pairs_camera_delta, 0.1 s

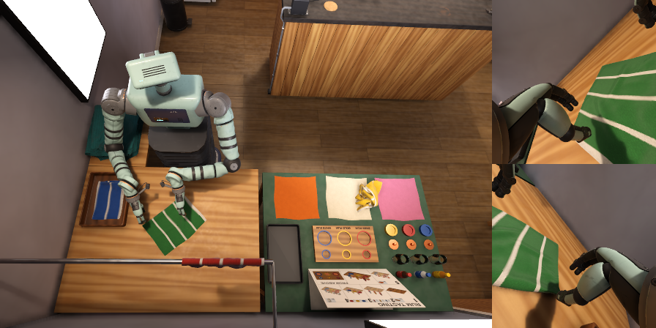R -527 269 1373, 2 54 84, 22 82 -53, 43, tips 13 11 104, 18 67 106, 3 67 105. L -334 235 1397, 2 53 85, -22 -82 52, 43, tips 13 -11 104, 18 -67 105, 3 -67 105. Base. Camera 1495, 4 -37 -93

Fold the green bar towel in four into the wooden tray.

R: position x=+5 y=-5 z=+0 rotation rx=+2.1 ry=+1.7 rz=+7.0 grip=+1 thumb thumb_x=+0 thumb_y=-1 thumb_z=+0 index index_x=+0 index_y=+0 index_z=+0 middle middle_x=+0 middle_y=+1 middle_z=+0 | L: position x=+4 y=+15 z=-7 rotation rx=+2.1 ry=+1.7 rz=+7.0 grip=+1 thumb thumb_x=+0 thumb_y=+0 thumb_z=+0 index index_x=+0 index_y=+0 index_z=+0 middle middle_x=+1 middle_y=-1 middle_z=+0 | base forward=+0 left=+0 turn_left=+0.0
